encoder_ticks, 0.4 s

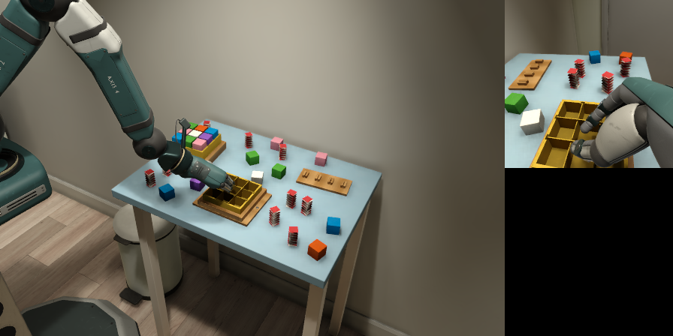R joints 47 33 130 -32 62, 449 -360 60, 67 6 -74, -3 -99 -11, 5, tips 15 33 124, 15 61 126, 6 44 74. Torso joints 577. Base. Camera -233 -916 743, 67 46 -59, 58 -81 2
2580,2423,3529,1683,2752,5,15,33,124,15,61,126,6,44,74,577,0,0,2048

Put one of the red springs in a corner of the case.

2580,2421,3529,1685,2752,5,15,33,124,15,62,126,6,44,74,620,0,0,2048
